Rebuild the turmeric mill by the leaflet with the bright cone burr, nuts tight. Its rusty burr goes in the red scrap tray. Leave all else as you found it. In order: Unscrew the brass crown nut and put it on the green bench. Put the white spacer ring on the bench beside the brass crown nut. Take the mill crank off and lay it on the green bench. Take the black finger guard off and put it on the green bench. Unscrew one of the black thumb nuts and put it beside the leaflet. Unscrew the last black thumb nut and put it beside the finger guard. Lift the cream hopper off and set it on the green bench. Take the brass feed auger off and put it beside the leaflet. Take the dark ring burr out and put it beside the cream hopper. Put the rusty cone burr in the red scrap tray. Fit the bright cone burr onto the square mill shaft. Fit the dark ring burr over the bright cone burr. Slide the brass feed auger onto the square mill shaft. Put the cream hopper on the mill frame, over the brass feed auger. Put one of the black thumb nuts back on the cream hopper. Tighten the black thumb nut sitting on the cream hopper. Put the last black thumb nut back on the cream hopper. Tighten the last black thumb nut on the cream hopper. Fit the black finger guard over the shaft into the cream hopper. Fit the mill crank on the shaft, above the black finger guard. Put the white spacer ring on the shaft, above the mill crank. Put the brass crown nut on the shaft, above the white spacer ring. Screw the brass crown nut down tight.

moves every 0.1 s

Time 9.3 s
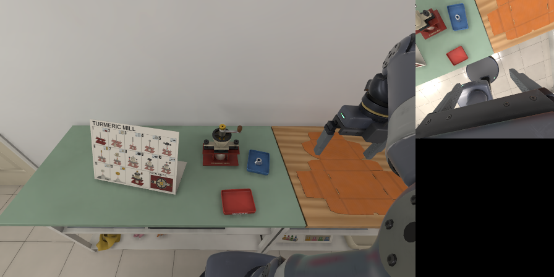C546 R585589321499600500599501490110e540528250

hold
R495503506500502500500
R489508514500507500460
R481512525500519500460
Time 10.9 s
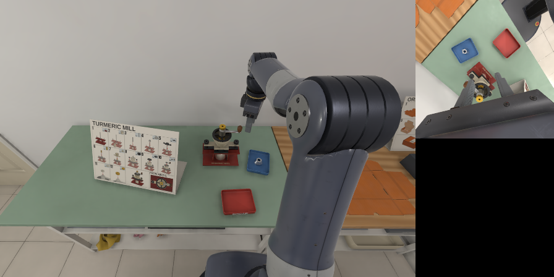C546 R538617378501600499452500412048e542537294

R465521544501546501500
R466522544501546500500
R469522540501541500500
R477518530501526500500
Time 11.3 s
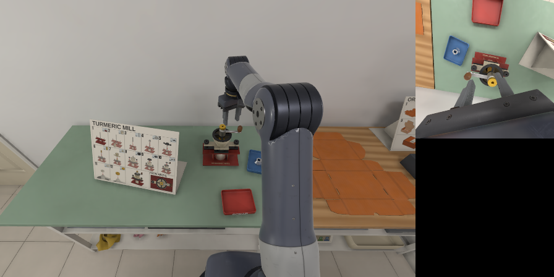C546 R524626396501600499410500457048e535550312

R486512518501510500500
R494505508
R499500501501501501500
R501499499
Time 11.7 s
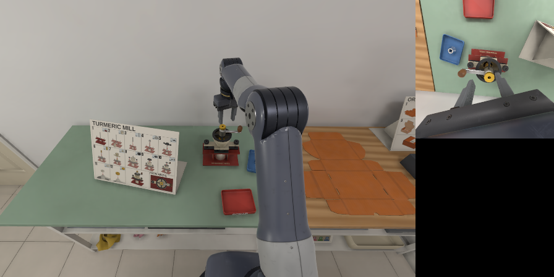C546 R521628399500600500407500462048e533555317

hold
hold
hold
R502499498
R502498497
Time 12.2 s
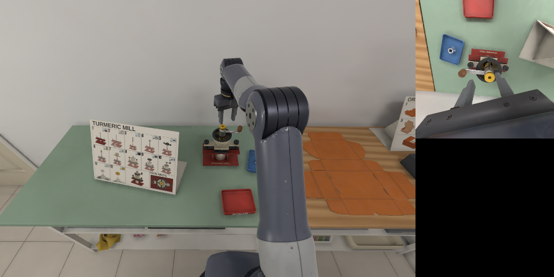C546 R521628399500600500407500462048e533555317

hold
hold
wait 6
R497507502500499500500
R494515506
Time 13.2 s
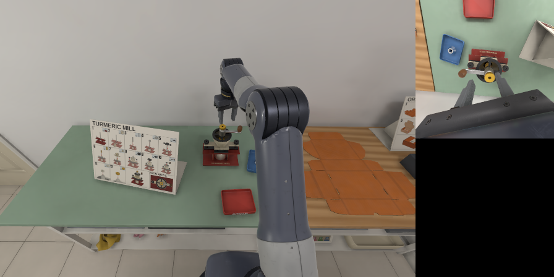C546 R521629399500600500408500462048e533555318

R491521508500498500500
R492522507501498501500
R495520504
R499516501
